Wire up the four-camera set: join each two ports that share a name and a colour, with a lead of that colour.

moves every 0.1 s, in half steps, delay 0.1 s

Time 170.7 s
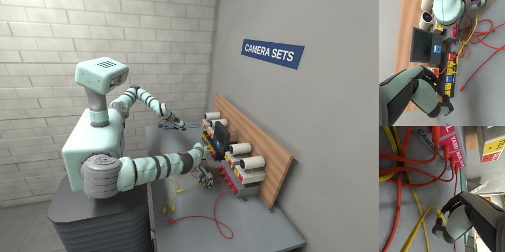C529 R528688422470588462578499437002t515528590i515548591m506537554e501618388 L491647500508588548401500517012t514478591i514443592m505463562e412597535

R471438466500482500500t501509496i502491495m500501499e543420456
R459448454499472502500t501511495i502489494e537412455
R453468449499466502500t502513494i502488493e525426463
R455490452499464502500t502514493i501486491e515448471
R464502462499464502500t503516492i501485490
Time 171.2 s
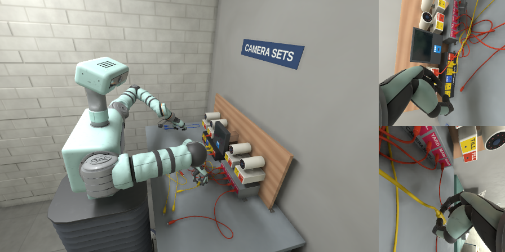C529 R518678411482588456592500461002t514528590i517547591m506538553e510598377 L491647500508588548401500517012t514478591i514443592m505463562e412597535

R474504474497470501500t503516491i502484489
R488502484499482502500
hold
L498496495
hold
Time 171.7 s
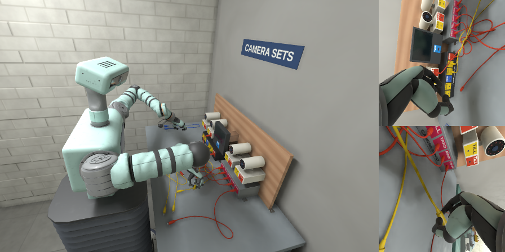C529 R516679408488588454597500475001t516529589i516547591m506538553e511597374 L491647500508588548401500517012t514478591i514443592m505463562e412597535

hold
R498498495
R497498492
R497498488
R496498483
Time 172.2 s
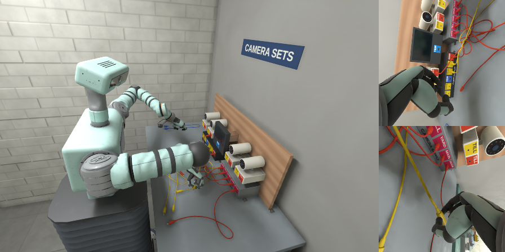C529 R515679407488588454597500475001t516529589i516547591m506538553e511597373 L491647500508588548401500517012t514478591i514443592m505463562e412597535

R495500482
R495500482
R495498482
R494498484
R495498482
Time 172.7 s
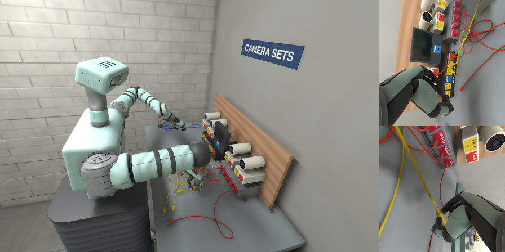C529 R514679404488588454597500475001t516529589i516547591m506538553e512596371 L491647500508588548401500517012t514478591i514443592m505463562e412597535

R496498483
R496500483
R495500482
R495498482
R495498482498500499500
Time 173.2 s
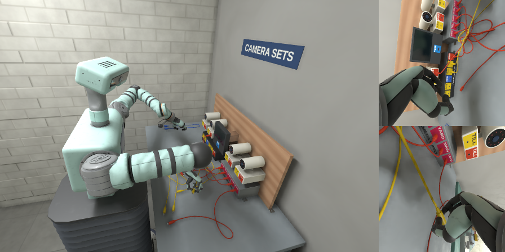C529 R514679401488588454597500475001t517529589i516547591m506538553e513595370 L491647501508588548401500517012t514478591i514443592m505463562e412597535

R495500481
R495500481
R494500480t499515492
R493500482
R495500482
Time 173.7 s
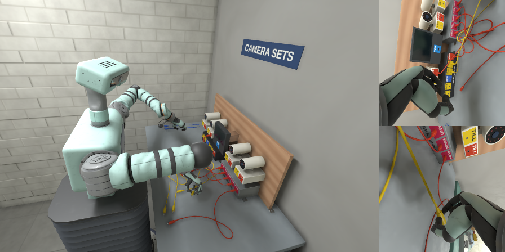C529 R513679398488587453597500475001t517529589i516547591m506538553e513594368 L491647501508588548401500517012t514478591i514443592m505463562e412597535

R495498481
R494498480
R493500482
R495500482
R495500481
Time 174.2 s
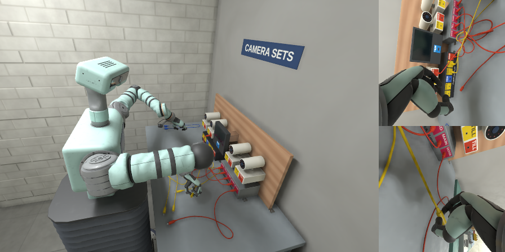C529 R512679395488587453597500475001t516529589i516547591m506538553e513593367 L491647500508588548401500517012t514478591i514443592m505463562e412597535

R495500481
R495500481
R495498482
R493498482e505506485
R494500480e504508486
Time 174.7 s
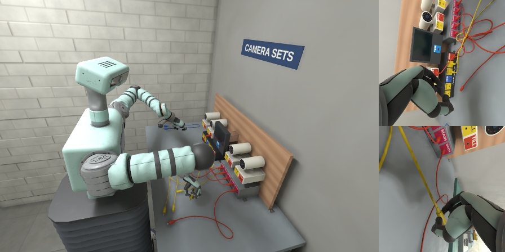C529 R511679392488587453597500475001t516529589i516547591m506538553e514593364 L491647501508588548401500517012t514478591i514443592m505463562e412597535

R495500481
R495500481
R494500480
R494500480
R494500480500502500500
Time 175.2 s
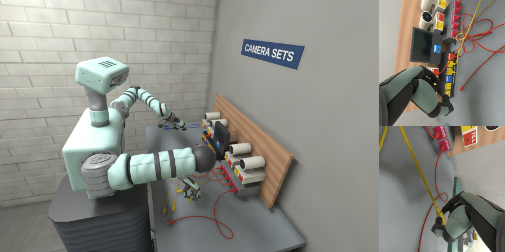C529 R511679389488587453597500475001t516529589i516547591m506538553e514593362 L491647501508588548401500517012t514478591i514443592m505463562e412597535

R498498499t499515493i504484488
hold
hold
hold
hold
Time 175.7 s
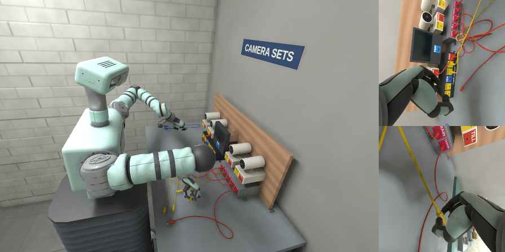C529 R511679390488587453597500474001t515529589i516547591m506538553e514593363 L491647500508588548401500517012t514478591i514443592m505463562e412597535

hold
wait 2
R500498496502498501500
R501488498502484501500
R504474500503468499500
R512458503503460499500
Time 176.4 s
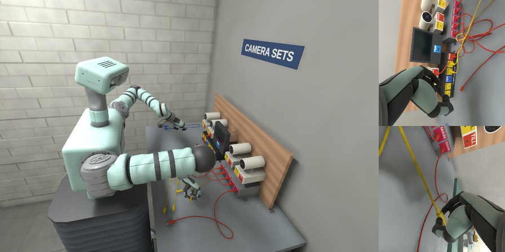C529 R511677390492588452599500483001t515529590i516547591m506538553e515591361 L491647500508588548401500517012t514478591i514443592m505463562e412597535

R520442509503454499500e505482450
R531428518503448499500
R543420526502444501500
R551420529502444501500
R553424530504444500500
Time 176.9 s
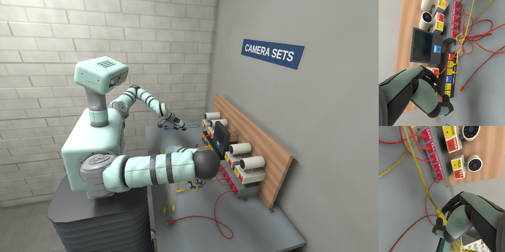C529 R520660396513589456595501530001t514529590i516547591m506538553e515586343 L491647500508588548401500517012t514478591i514443592m505463562e412597535

R554436530504446500500
R555448528502448501500
R557460529502448501500
R556470531504448500500
R558484532504448500500
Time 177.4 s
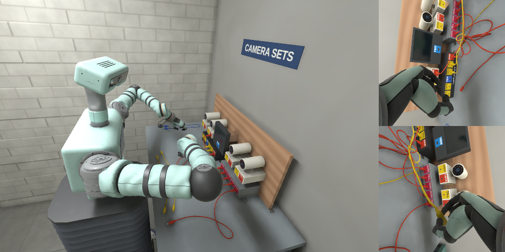C529 R536646405531590469569501572001t514529590i516547591m506538553e514588329 L491647500508588548401500517012t514478591i514443592m505463562e412597535

R557498529504448502500
R555510528504448502500
R552520525504450502500
R547526523502452501500
R541528520502456501500
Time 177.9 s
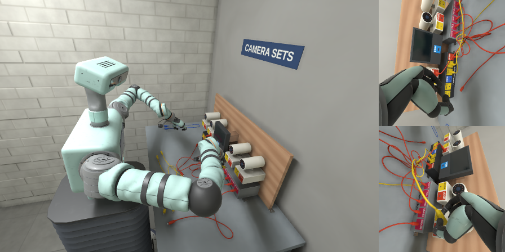C529 R551648414539591488528501596001t514529590i516547591m506538553e514595327 L491647500508588548401500517012t514478591i514443592m505463562e412597535

R534530517502460501500
R529530513502462501500
R522534510502464501500
R518538508502464501500
R512540503502466501500
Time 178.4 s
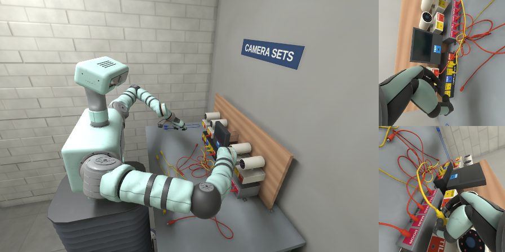C529 R559658419539592503492500600001t513529590i516547591m506538553e515605331 L491647500508588548401500517012t514478591i514443592m505463562e412597535

R506536501500470500500
R503520499501480498500
hold
R496498498t502511496i503487491
Rt501506498i502490493m500500499
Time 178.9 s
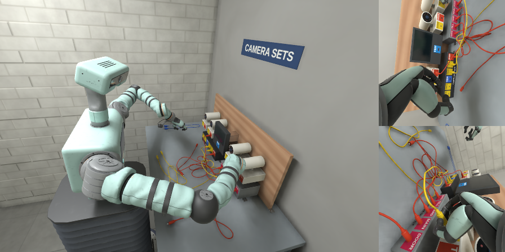C529 R561665420538592511473499596001t513529590i516547591m506538553e514611333 L491647500508588548401500517012t514478591i514443592m505463562e412597535

Rt501505499i502492494
hold
Ri500492495
hold
hold
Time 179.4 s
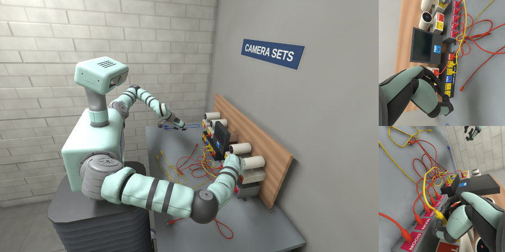C529 R561665420538592511474500596003t513527591i516547591m506538552e514611333 L491647500508588548401500517012t514478591i514443592m505463562e412597535

Rt501508497m500500501
hold
hold
R498496499499500502500
R504498502499504508500
R511500505498508510500
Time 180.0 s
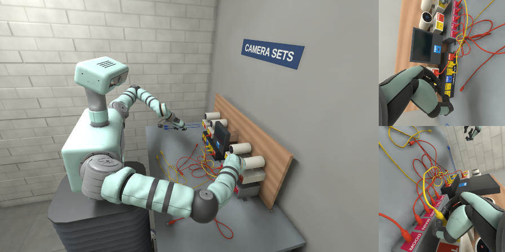C529 R561665421535593510475499597003t514527591i516547591m506538553e515611334 L491647500508587548401500517012t514478591i514443592m505463562e412597535

R511498505t501507497i501493496
R505496502499502502500
R505496498
R507496499
Ri501494496
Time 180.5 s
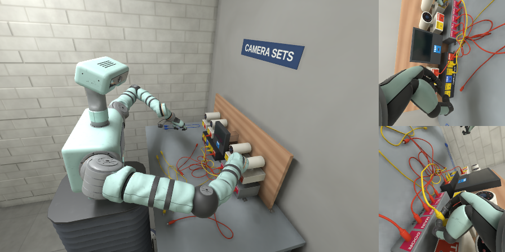C529 R564665422533594508477500597003t514527591i516547591m506538553e515612338 L491647500508588548401500517012t514478591i514443592m505463562e412597535

hold
hold
hold
hold
R501494498
R504492500t502509496i502492495
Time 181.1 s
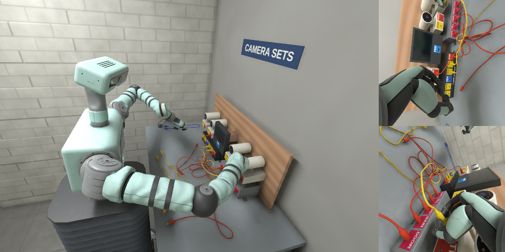C529 R564665422533594508477500597003t514527591i516547591m506538553e515612338 L491647500508588548401500517012t514478591i514443592m505463562e412597535

R509492500t501511495i502490494
R512494499t501513494i502489493
R512496499t501515493i502486491
R512498497t502516492i502485490
R514498497t501516492
